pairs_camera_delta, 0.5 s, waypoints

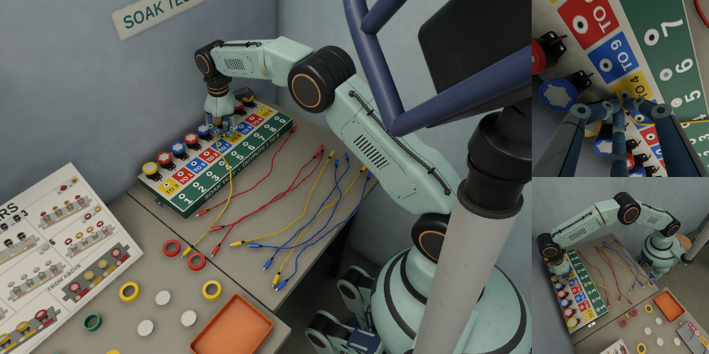R -129 -144 1085, 2 64 77, -17 76 -63, 4, tips 0 -8 145, 11 7 145, -8 2 144. Base. Camera 781, -3 -65 -76

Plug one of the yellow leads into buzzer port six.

position x=+15 y=-2 z=+2 grip=+1 thumb thumb_x=+0 thumb_y=-1 thumb_z=+0 index index_x=+0 index_y=-1 index_z=+0 middle middle_x=-1 middle_y=+3 middle_z=+0 | base forward=+0 left=+0 turn_left=+0.0
